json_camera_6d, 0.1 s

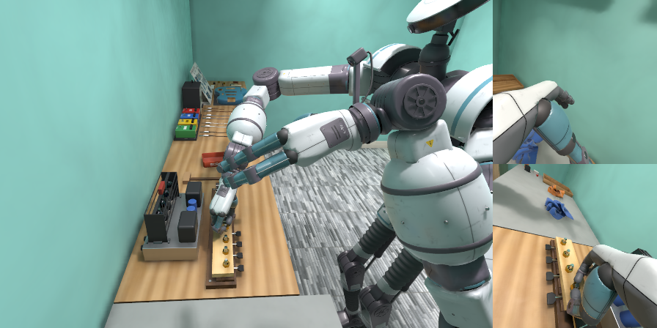R -75 221 982, -2 87 49, -50 42 -76, 6, tips 24 39 134, 27 73 135, 9 56 79. L 13 -14 496, -72 26 65, 56 -35 75, 119, tips 21 14 152, 30 -130 154, 6 -130 154. Base. Camera 738, 3 -87 -49
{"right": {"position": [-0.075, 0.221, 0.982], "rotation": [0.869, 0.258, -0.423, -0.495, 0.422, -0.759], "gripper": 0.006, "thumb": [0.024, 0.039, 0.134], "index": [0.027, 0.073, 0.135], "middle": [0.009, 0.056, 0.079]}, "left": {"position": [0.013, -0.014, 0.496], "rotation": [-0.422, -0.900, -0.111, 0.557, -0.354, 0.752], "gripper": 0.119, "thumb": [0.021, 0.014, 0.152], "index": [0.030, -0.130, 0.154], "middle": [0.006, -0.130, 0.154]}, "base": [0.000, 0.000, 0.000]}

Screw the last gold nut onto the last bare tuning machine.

{"right": {"position": [-0.075, 0.225, 0.985], "rotation": [0.869, 0.257, -0.423, -0.495, 0.422, -0.759], "gripper": 0.000, "thumb": [0.025, 0.044, 0.132], "index": [0.028, 0.067, 0.133], "middle": [0.009, 0.056, 0.079]}, "left": {"position": [0.013, -0.015, 0.496], "rotation": [-0.422, -0.900, -0.111, 0.557, -0.354, 0.752], "gripper": 0.119, "thumb": [0.021, 0.013, 0.152], "index": [0.030, -0.130, 0.154], "middle": [0.006, -0.130, 0.154]}, "base": [0.000, 0.000, 0.000]}
